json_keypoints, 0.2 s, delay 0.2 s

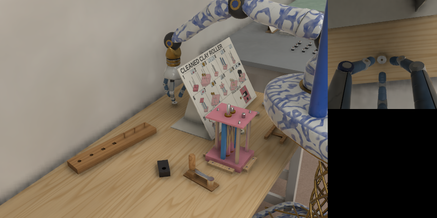R 589 303 49, 0 1 -100, 12 99 1, 37, tips 0 -27 146, 23 13 146, -23 13 146. Base. Camera -722 923 785, 80 -35 -48, -42 -91 -5
{"arm": {"points": [589.5, 301.8, 169.5, 585.6, 274.8, 49.2, 592.4, 331.4, 49.8], "thumb": [0.0, -26.7, 146.3], "index": [23.1, 13.4, 146.2], "middle": [-22.7, 13.2, 146.4]}, "base": [0.0, 0.0, 0.000]}

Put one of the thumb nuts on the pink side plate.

{"arm": {"points": [590.8, 300.7, 150.5, 587.0, 273.8, 30.2, 593.8, 330.5, 30.8], "index": [23.2, 13.4, 146.1], "middle": [-21.9, 12.9, 146.4]}, "base": [0.2, 0.0, 0.000]}
